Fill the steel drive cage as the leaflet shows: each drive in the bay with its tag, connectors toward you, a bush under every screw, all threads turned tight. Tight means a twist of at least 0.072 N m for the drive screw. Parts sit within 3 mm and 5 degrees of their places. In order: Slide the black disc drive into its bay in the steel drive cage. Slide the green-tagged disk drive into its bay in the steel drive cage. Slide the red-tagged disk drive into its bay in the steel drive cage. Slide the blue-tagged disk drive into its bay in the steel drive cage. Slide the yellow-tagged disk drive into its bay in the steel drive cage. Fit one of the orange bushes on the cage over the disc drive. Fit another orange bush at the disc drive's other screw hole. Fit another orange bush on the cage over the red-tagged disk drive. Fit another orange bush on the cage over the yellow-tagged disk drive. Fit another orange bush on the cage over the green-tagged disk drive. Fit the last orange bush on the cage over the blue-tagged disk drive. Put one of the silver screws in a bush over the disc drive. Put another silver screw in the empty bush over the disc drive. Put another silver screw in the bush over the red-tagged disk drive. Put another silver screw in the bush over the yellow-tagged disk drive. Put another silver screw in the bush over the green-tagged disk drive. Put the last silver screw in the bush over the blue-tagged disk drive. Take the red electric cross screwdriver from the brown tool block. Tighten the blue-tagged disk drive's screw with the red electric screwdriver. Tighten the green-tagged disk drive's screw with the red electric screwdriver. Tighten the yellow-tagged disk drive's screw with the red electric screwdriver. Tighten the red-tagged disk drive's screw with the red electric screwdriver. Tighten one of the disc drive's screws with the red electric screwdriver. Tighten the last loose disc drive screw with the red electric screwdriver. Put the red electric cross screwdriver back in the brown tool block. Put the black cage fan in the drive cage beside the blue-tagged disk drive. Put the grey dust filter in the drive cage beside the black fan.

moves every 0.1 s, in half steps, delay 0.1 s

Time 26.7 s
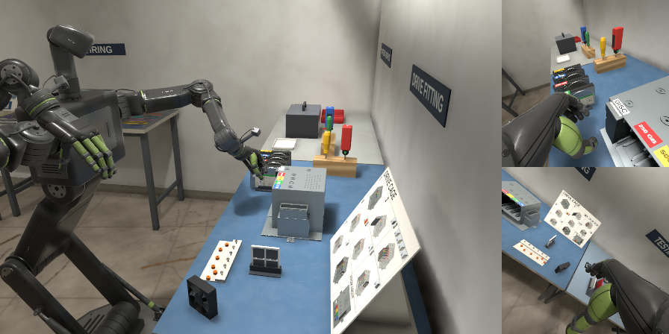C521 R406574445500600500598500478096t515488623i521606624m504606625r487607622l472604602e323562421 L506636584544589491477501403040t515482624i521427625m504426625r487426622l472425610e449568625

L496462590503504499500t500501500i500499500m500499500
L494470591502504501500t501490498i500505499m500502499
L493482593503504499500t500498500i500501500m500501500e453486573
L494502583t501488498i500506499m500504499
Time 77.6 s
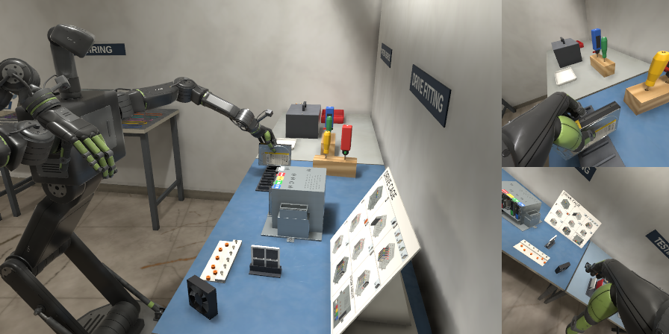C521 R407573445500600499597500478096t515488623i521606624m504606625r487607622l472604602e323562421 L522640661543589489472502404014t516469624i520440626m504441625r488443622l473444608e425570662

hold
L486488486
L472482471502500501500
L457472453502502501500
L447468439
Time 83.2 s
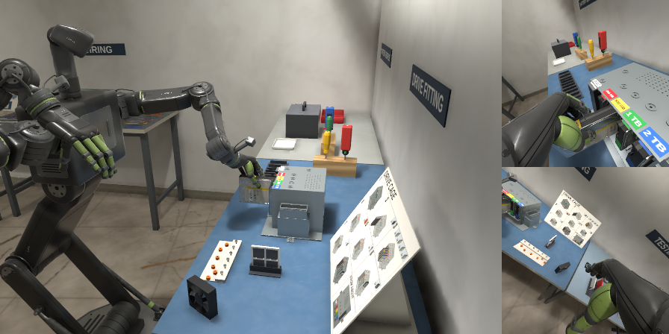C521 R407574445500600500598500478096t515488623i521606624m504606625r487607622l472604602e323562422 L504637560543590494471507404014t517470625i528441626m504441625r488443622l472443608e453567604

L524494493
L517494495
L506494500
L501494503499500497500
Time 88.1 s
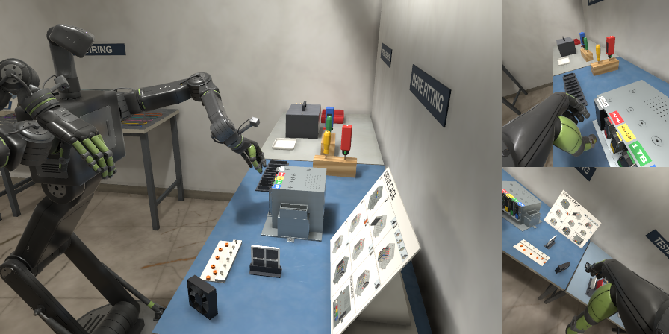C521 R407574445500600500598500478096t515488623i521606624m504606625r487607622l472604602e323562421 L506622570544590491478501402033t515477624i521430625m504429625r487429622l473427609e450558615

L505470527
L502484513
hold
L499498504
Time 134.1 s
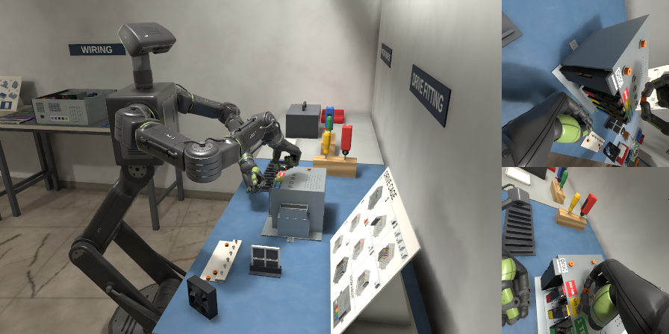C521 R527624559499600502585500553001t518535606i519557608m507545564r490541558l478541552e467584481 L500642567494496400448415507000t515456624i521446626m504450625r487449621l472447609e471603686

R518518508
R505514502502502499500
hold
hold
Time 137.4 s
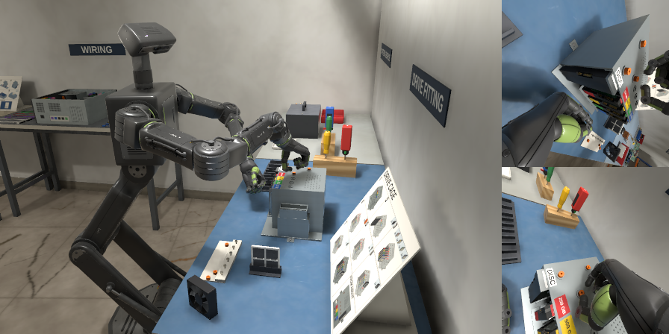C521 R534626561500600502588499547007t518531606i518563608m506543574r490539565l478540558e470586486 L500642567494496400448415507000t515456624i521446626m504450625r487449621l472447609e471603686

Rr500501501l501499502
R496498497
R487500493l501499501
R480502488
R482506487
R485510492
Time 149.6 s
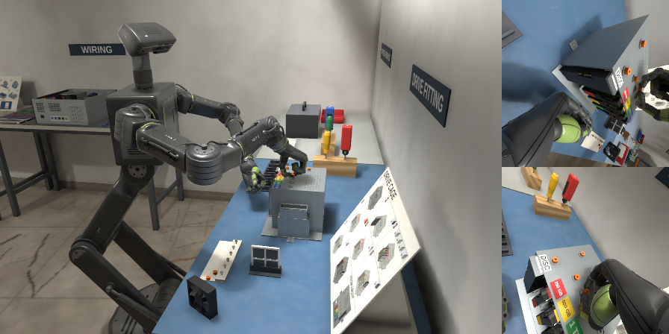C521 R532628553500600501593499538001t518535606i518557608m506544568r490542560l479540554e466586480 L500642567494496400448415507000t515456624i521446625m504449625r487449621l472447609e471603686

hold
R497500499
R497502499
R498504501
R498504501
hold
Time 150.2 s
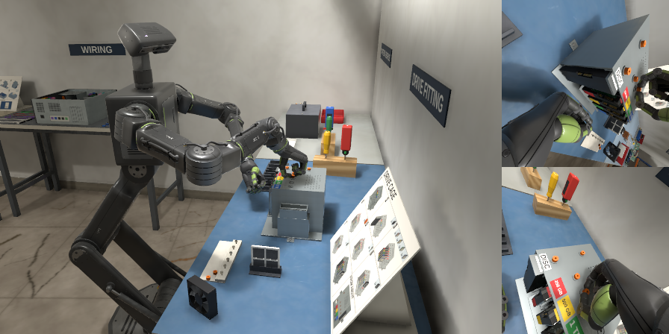C521 R532629553500600501593499537001t518535606i518557608m506544568r490542560l479540554e466587480 L500642567494496400448415507000t515456624i521446625m504449625r487449621l472447609e471603686

R498500501
Rt500501500i500499500
Rt500499500i500501500
Rt500496500i500503500
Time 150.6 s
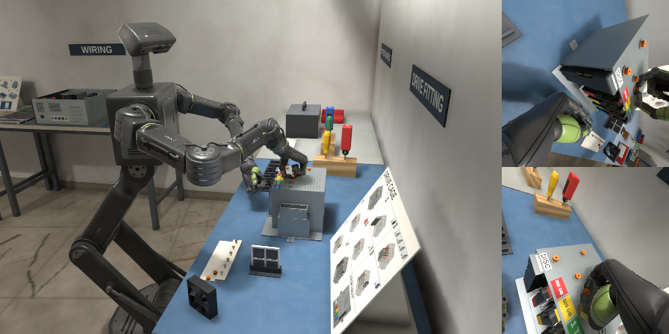C521 R532629553500600502593499537001t518535606i518557608m506544568r490542560l479540554e466587480 L500642567494496400448415507000t515456624i521446625m504449625r487449621l472447609e471603686

Rt500495501i499504500
Rt500497500
Ri499503500
Ri500502500m500500502r500500502l500500502
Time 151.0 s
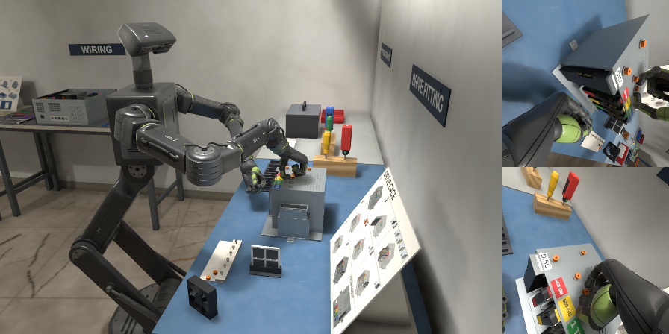C521 R532629553500600501593499538007t518530607i518561608m506544568r490542560l479540554e466587480 L500642567494496400448415507000t515456624i521446625m504449625r487449621l472447609e471603686

Rm500499505r500498503
R497492499r500498503
R497486499m500500504r500499503l500500502
R498480501
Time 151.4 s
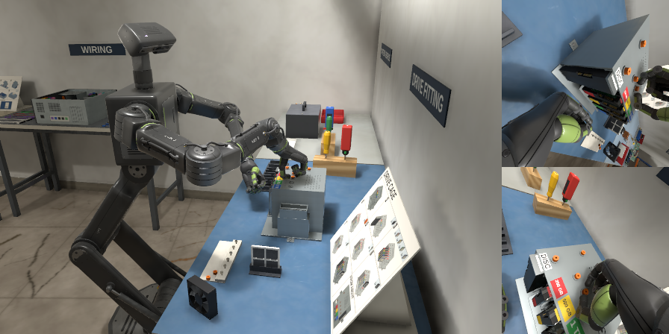C521 R532629553500600501593499538007t518530607i518563608m506543572r490540563l479540556e466587480 L500642567494496400448415507000t515456624i521446625m504449625r487449621l472447609e471603686

R498480501r500500502l500500502
R498486501m500500501l500500502
hold
hold
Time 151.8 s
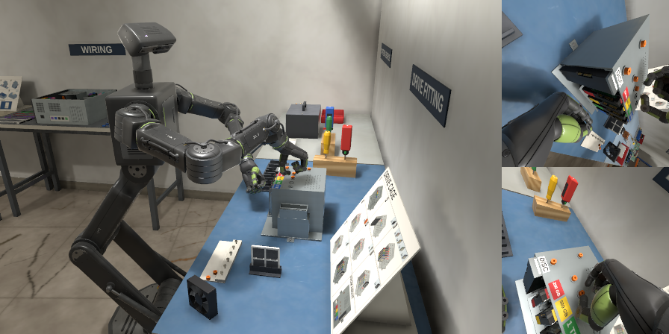C521 R532626553500600501593499538008t518530607i518563608m506543574r490540565l478540559e466586480 L500642567494496400448415507000t515456624i521446625m504449625r487449621l472447609e471603686

Rl501499501
R496496497t500499500i500501500
R489486488500496500500
R478474476500490500500
R467460459500484500500
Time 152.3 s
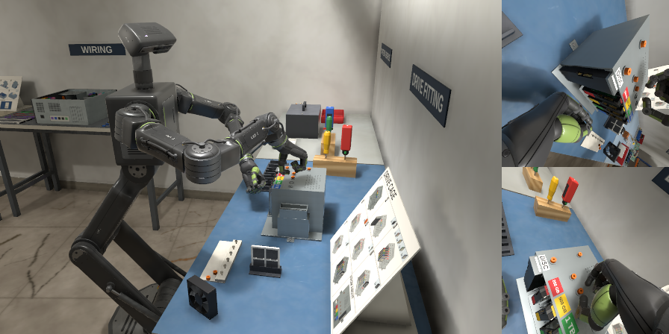C521 R530624551500600501592500540009t518530606i518564608m506543574r490540566l479539560e465585479 L500642567494496400448415507000t515456624i521446625m504449625r487449621l472447609e471603686

R457448446500478500500
R450442436500474500500
R447436431500472500500
R445438427500470500500
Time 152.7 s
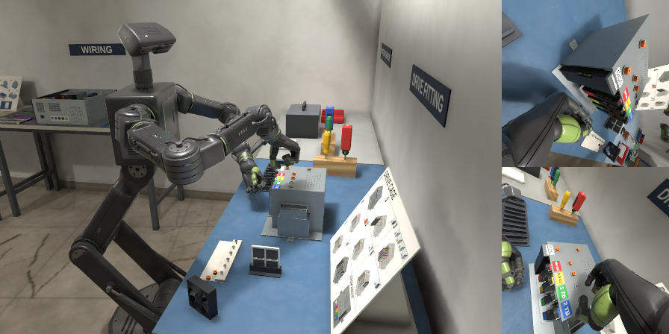C521 R519611537500600501582499557009t518530607i518564608m506543574r490540566l479539560e451579466 L500642567494496400448415507000t515456624i521446625m504449625r487449621l472447609e471603686

R442444425500468500500
R438470422501468502500e421484458
R437498420501468502500
R439532424500468500500
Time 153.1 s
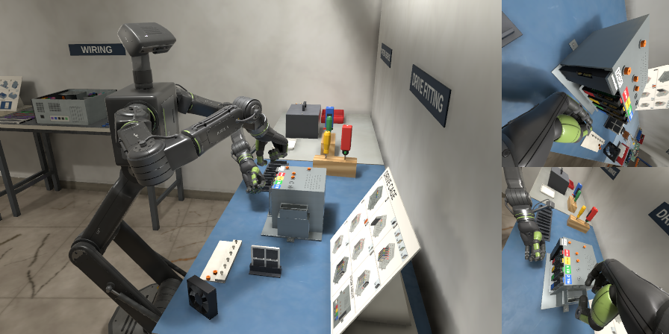C521 R508605522500600501568499573009t518530607i518564608m506543574r490540566l479539560e438576459 L500642567494496400448415507000t515456624i521446625m504449625r487449621l472447609e471603686

R442556429500470500500
R447568435498472501500
R450572436498474501500
R449574439500474500500
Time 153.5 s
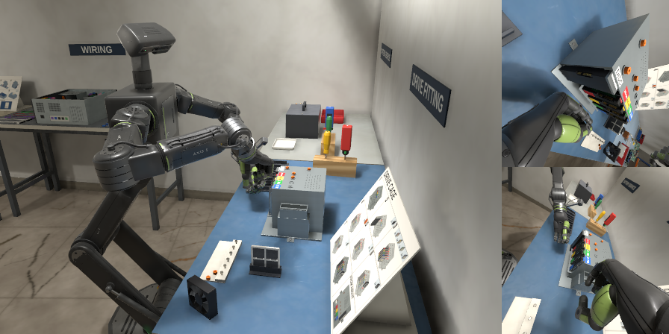C521 R496617507500600501550499586009t518530606i518564608m506543574r490540566l479539560e421577454 L500642566494496400448415507000t515456624i521446625m504449625r487449621l472447609e471603686

R449572439500472500500
R448572437498472501500
R448572437497472499500
R447570440497474499500
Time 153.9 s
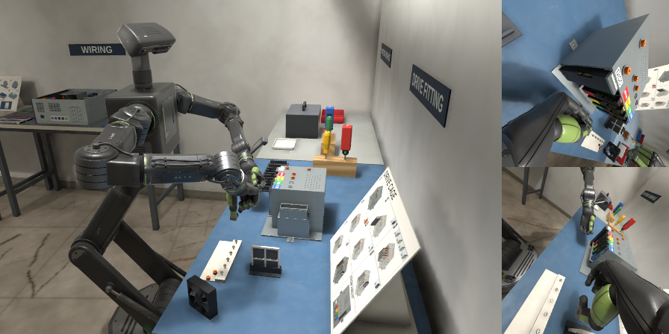C521 R484636491500600502529498596009t518530607i518564608m506543574r490540566l479539560e408575452 L500642566494496400448415507000t515456624i521446625m504449625r487449621l472447609e471603686

R447572438498474501500
R447572440500472500500
R449570439500472500500
R451566442498474501500
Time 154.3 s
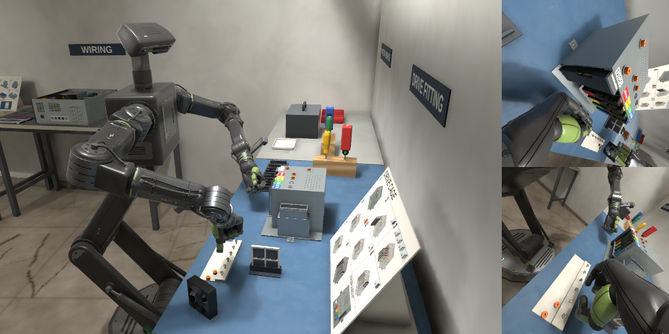C521 R474650479500600502512498599009t518530607i518564608m506543574r490540566l479539560e406575452 L500642566494496400448415507000t515456624i521446625m504449625r487449621l472447609e471603686

R459556452497478499500
R468542465499484498500
R478528476500488500500
R487512489
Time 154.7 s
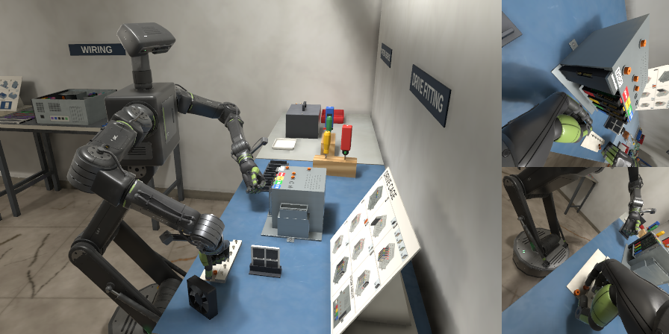C521 R466661469500600502498498600009t518530607i518564608m506543574r490540566l479539560e407577452 L500642566494496400448415507000t515456624i521446625m504449625r487449621l472447609e471603686

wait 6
R499498503
hold
hold
hold
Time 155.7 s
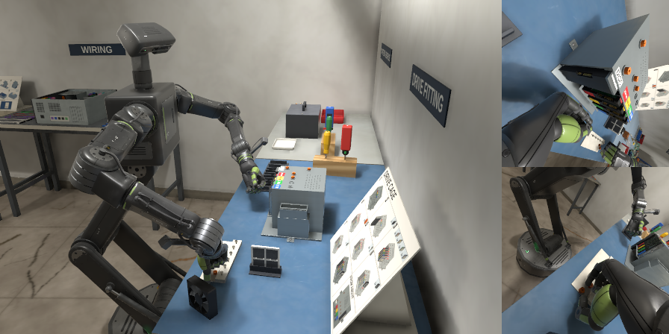C521 R465663468500600502496498600009t518530607i518564608m506543574r490540566l479539560e408577452 L500642566494496400448415507000t515456624i521446625m504449625r487449621l472447609e471603686

R498506510
R497516515
R498520513
R499518507
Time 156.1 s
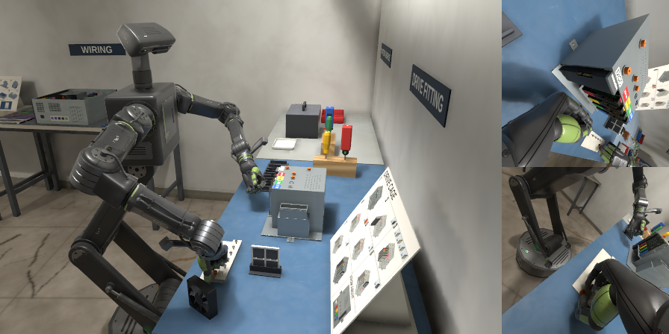C521 R465666470500600502496498600009t518530607i518564608m506543574r490540566l479539560e409578453 L500642566494496400448415507000t515456624i521446625m504449625r487449621l472447609e471603686

R499510503
hold
hold
Rt500505500i500495500
hold
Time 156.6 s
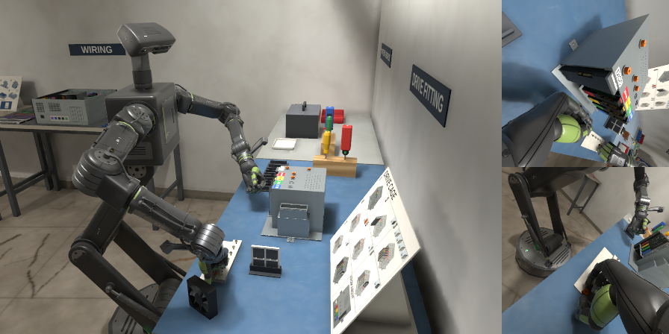C521 R465667470500600502496498600009t518530606i518564608m506543574r490540566l479539560e410579453 L500642567494496400448415507000t515456624i521446625m504449625r487449621l472447609e471603686

Ri500495500
Rt500502500i501495500
Ri501495500
Rt500497500i500499500
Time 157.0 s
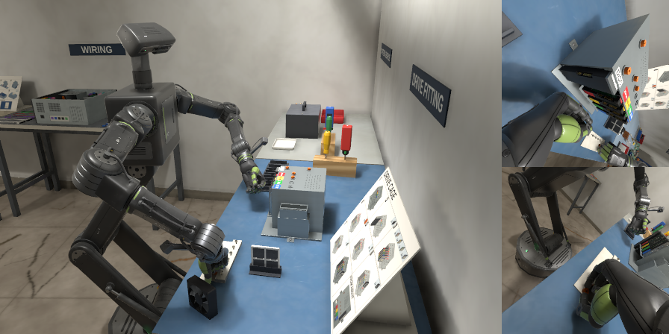C521 R465667470500600502496498600001t518534607i518558608m506543574r490540566l479539560e409579453 L500642566494496400448415507000t515456624i521446625m504449625r487449621l472447609e471603686

Rt500500498i500499498m500500499r500501499l500500499
Rt500502498i500498498m500500497r500500497l500500497
Rt500504498i500496498
R499492503m500500497r500500497l501500497
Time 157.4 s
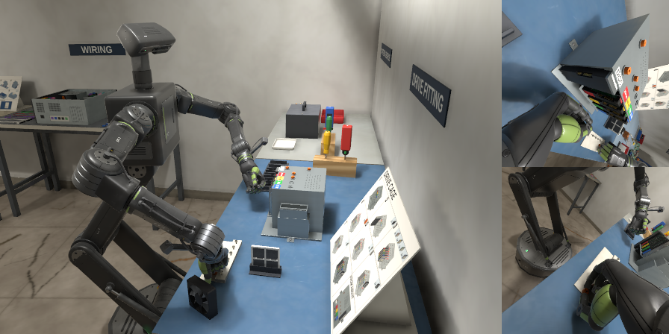C521 R465667470500600502496498600001t518534606i519557607m506543572r491540564l479539558e409579453 L500642566494496400448415507000t515456624i521446625m504449625r487449621l472447609e471603686

R499486503m500500497r500500497l501501497
R499482503m500500497
R499484503m500500497r500500497l500500498
R498490501m500500497r499501498l500500498
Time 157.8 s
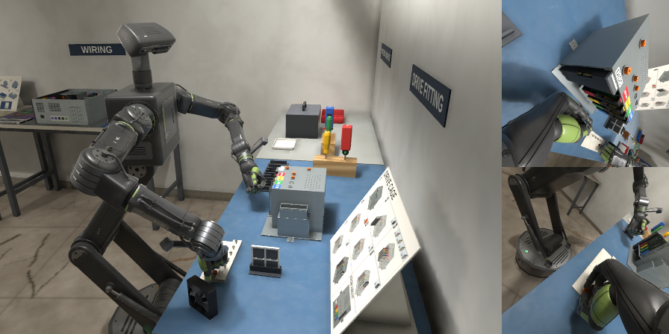C521 R465665470500600502496498600001t518535606i519557607m506544568r491540560l479540554e409578452 L500642566494496400448415507000t515456624i521446625m504449625r487449621l472447609e471603686

R498494501
Ri501496498m500501497r499501499l500501499
hold
R500496504
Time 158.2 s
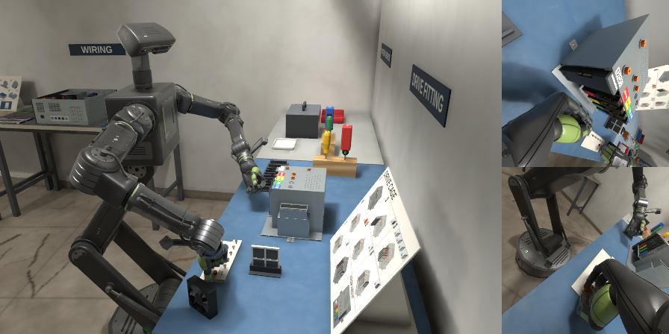C521 R465664470500600502496498600001t518535606i519557607m506544565r490541558l479540553e408578452 L500642566494496400448415507000t515456624i521446625m504449625r487449621l472447609e471603686

R505488513499504498500r500501499l500501499
R512478527499512498500
R521466543500520500500
R528456557500526500500
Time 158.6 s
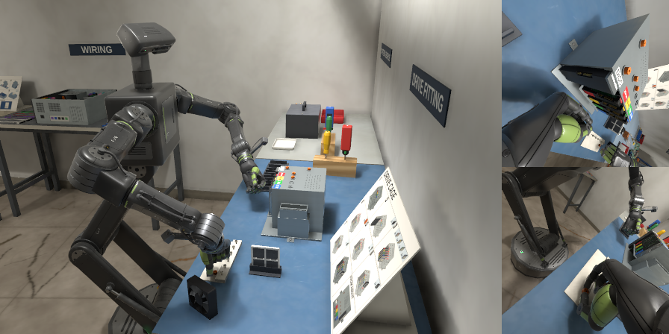C521 R468661474500600501503499600001t518535606i519557607m506545564r490542558l478541552e407577452 L500642566494496400448415507000t515456624i521446625m504449625r487449621l472447609e471603686

R534446568500532500500
R537442573500534500500
R539438577502536499500
R539440577502536499500
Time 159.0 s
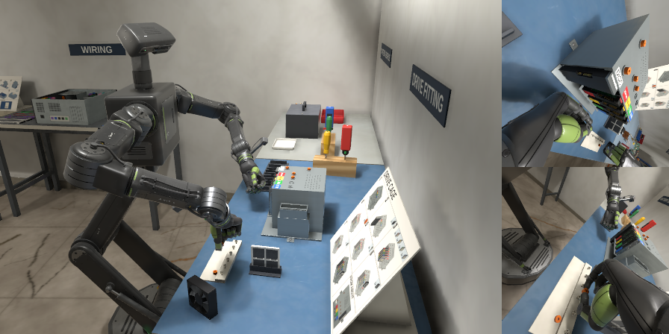C521 R475650489500600501526499597001t518535606i519557607m506545564r490542557l478541552e405574452 L500642567494496400448415507000t515456624i521446625m504449625r487449621l472447609e471603686

R539440577500536500500
R537440578500536500500
R538438580502536499500
R539442577503536501500
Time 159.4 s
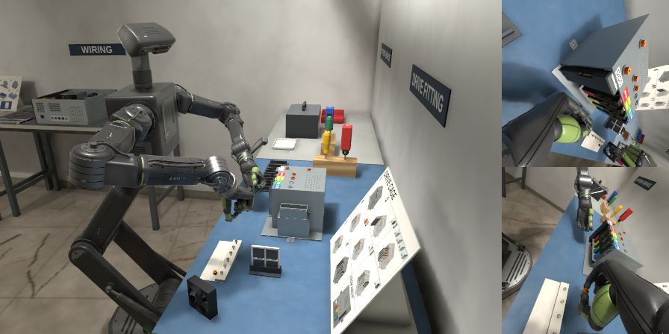C521 R485636507500600500553499584001t518535606i519557607m506545564r490542557l478541552e409576452 L500642566494496400448415507000t515456624i521446625m504449625r487449621l472447609e471603686

R546446578503536501500e558516503
R551454575501536502500
R563464571500536500500
R571476569500536500500
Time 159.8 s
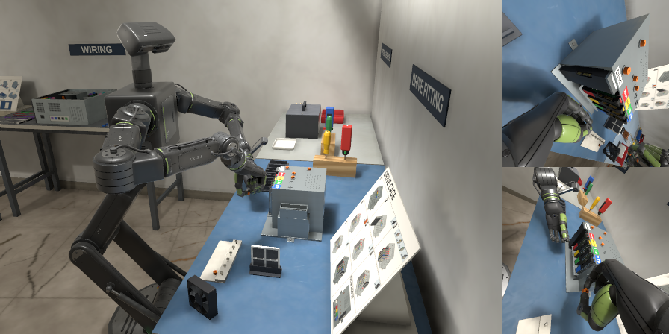C521 R495627521500600501572500570001t518535606i519557607m506545564r490542557l478541552e419579454 L500642566494496400448415507000t515456624i521446625m504449625r487449621l472447609e471603686

R577486563500534500500
R581492559500532500500
R582496556500530500500e595516551
R581498554499530498500e588510555
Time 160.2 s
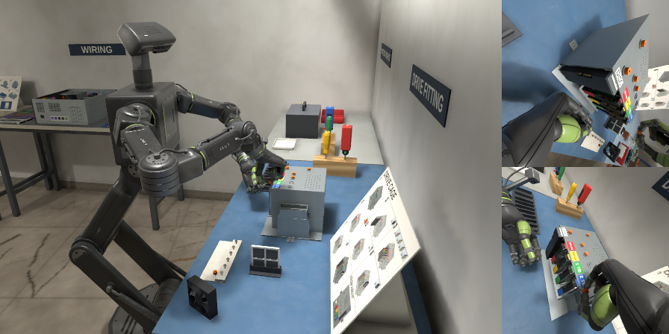C521 R515624536499600501588500547001t518535606i519557607m506545564r490542557l478541552e447585464 L500642566494496400448415507000t515456624i521446625m504449625r487449621l472447609e471603686

R571500548499528498500e578506558
R558502541500524500500
R538512525500516500500
R518520513499508498500
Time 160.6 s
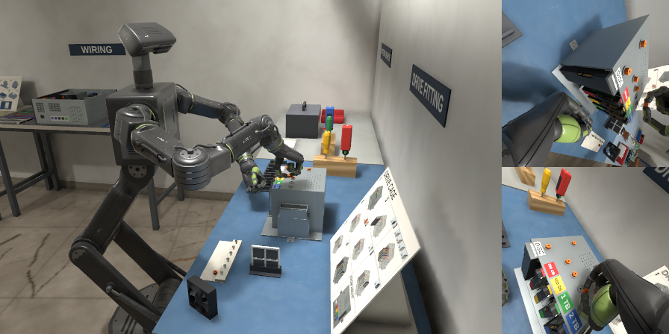C521 R528625544499600501595500532001t518535606i519557607m506545564r490542557l478541552e459586473 L500642567494496400448415507000t515456624i521446625m504449625r487449621l472447609e471603686

R505514504
hold
hold
hold
hold
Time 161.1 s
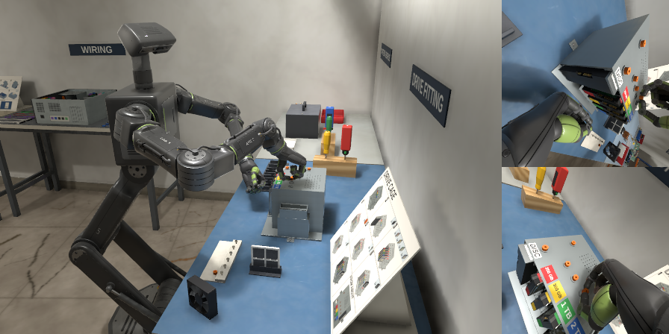C521 R530628545500600501595499530001t518535606i519557607m506545564r490542557l478541552e461588476 L500642567494496400448415507000t515456624i521446625m504449625r487449621l472447609e471603686

hold
R497498499
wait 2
Rt501502500r500501500
hold
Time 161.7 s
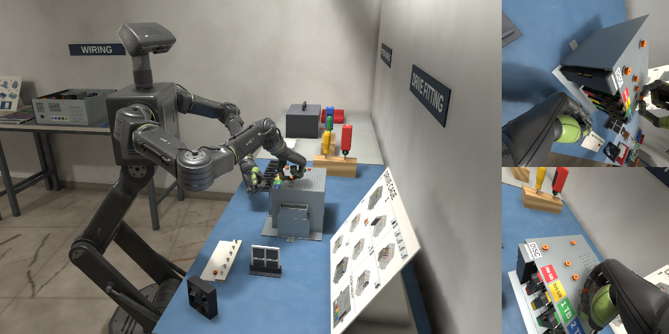C521 R530628544500600501595499530001t518535606i519557607m506545564r490542557l478541552e461588476 L500642567494496400448415507000t515456624i521446625m504449625r487449621l472447609e471603686

R498500501
R497502499
R499504498
R499506498
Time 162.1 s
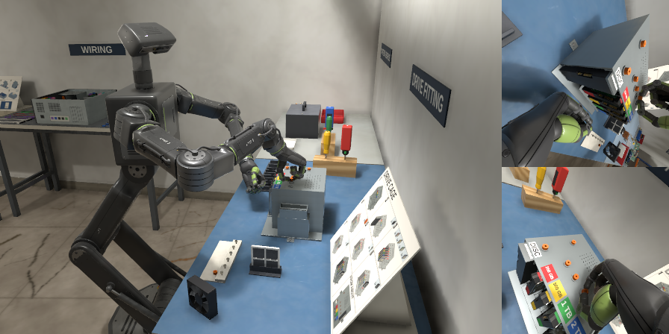C521 R530628544500600501595499530001t518534606i519556607m506545564r490542557l478541552e461588475 L500642567494496400448415507000t515456624i521446625m504449625r487449621l472447609e471603686

R498506501
hold
R498500501t500502499 Li500502499
Rt500501500i500499500
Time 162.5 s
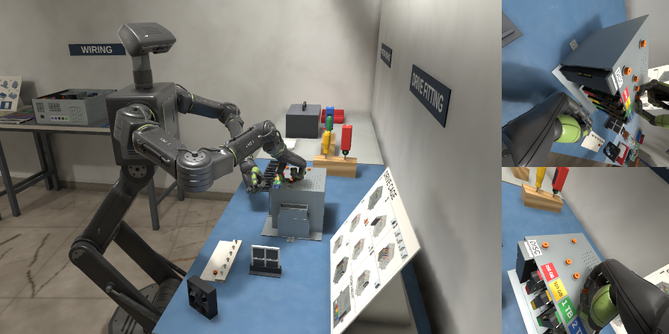C521 R530629544500600501595499530001t518534606i519556607m506545564r490542557l478541552e461589475 L500642567494496400448415507000t515456624i521446625m504449625r487449621l472447609e471603686

Rt500499500i500501500
Rt500496500i500503500
Rt500495501i499504500
hold
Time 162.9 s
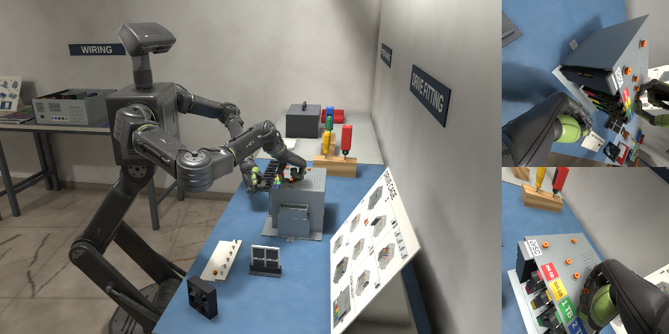C521 R530630544500600501595500530004t518532606i519558607m506545564r490542557l478541552e461589475 L500642567494496400448415507000t515456624i521445625m504449625r487449621l472447609e471603686

Rt500499500i500503500 Li500503500
R498498501t500501499i500503500m500500501r500500501l500500501
Rm500499504r500498503l500500502
R498492501m500499507r500498504l500500503
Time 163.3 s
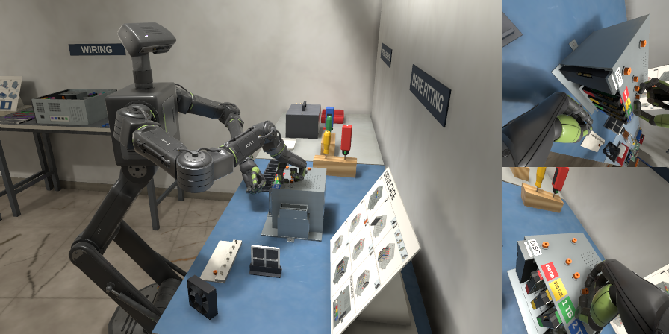C521 R530630544500600501595500530008t518530606i518562607m506544565r490542558l478541553e461589475 L500642567494496400448415507000t515456624i522446626m504449625r487449621l472447609e471603686

R498486501t499501500m500499507r500498504l501498505
R498480501m500500505r500498503
R498480501m500500503r500500502l500499502
R498486501r500500502l500500502
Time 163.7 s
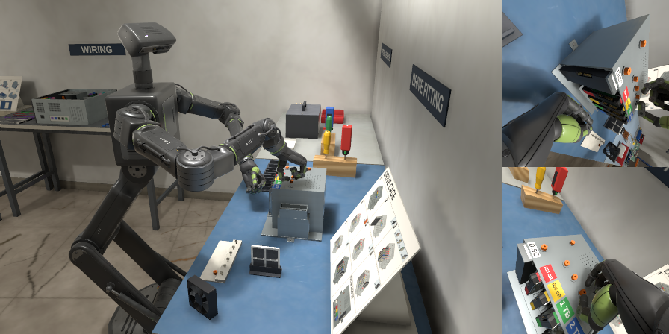C521 R530627544500600501595499530007t518531606i518563607m506543573r490539563l479539558e461588475 L500642567494496400448415507000t515456624i522446626m504449625r487449621l472447609e471603686

R498492501
Rr500500502 Li499503499
hold
R496498500r500501501
R486500499
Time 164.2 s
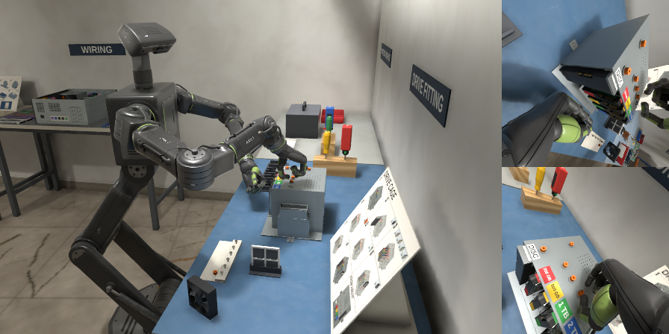C521 R530626544500600501595500530007t517531606i518563607m506543574r490540565l478539559e461588476 L500642567494496400448415507000t515456624i521446626m504449625r487449621l472447609e471603686

R476502497
R476506497
R480508497
R490508498
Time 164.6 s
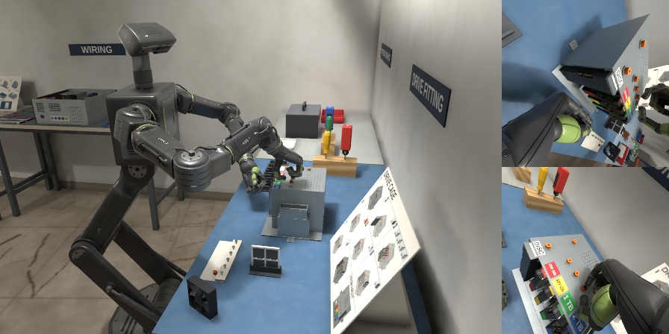C521 R526627544501600501595499530007t517531606i518563607m506543574r490540566l478539559e459588474 L500642567494496400448415507000t515456624i521446626m504449625r487449621l472447609e471603686

hold
R500502500i499500501
R502500499
R504500498
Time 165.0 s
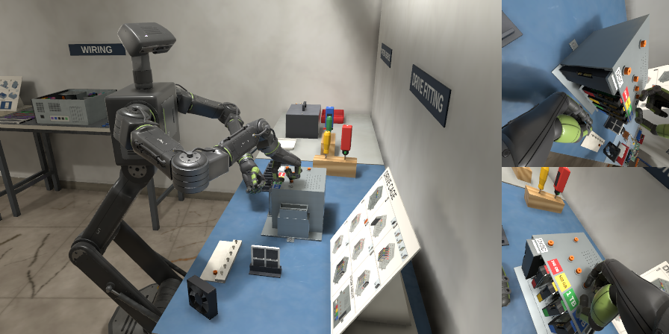C521 R525628543500600501595499530007t517531606i518563607m506543574r490540566l478539559e458589473 L500642567494496400448415507000t515456624i521446626m504449625r487449621l472447609e471603686

hold
R500496500i499502501
R498492501
R498486501
